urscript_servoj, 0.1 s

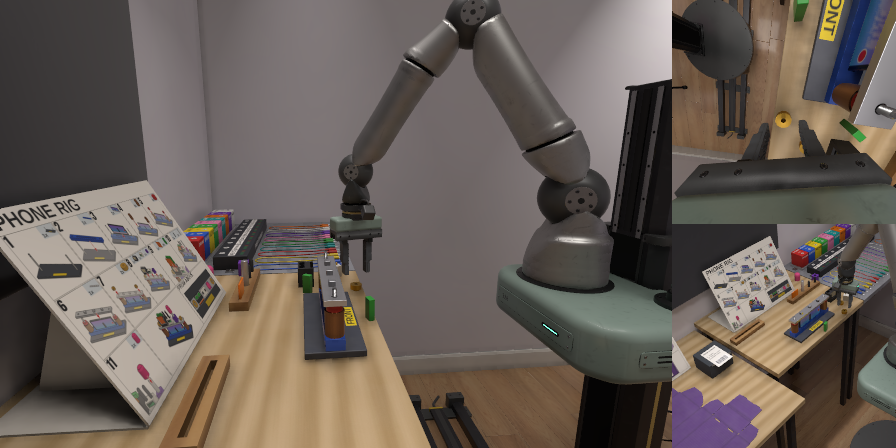R joints 23 25 -1 122 1 33 -129, 427 -167 856, 0 1 -100, 97 24 0, 41. Torso joints 485. Base. Camera 548 654 1129, -9 -98 -20, -100 9 -1
servoj([0.3957, 0.4445, -0.0166, 2.1288, 0.0214, 0.5750, -2.2451])
rq_move(159)
set_torso([0.485])
set_base([0.000, 0.000, 0.0000])

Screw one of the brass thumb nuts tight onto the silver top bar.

servoj([0.3776, 0.4776, -0.0401, 2.1374, 0.0354, 0.5288, -2.2713])
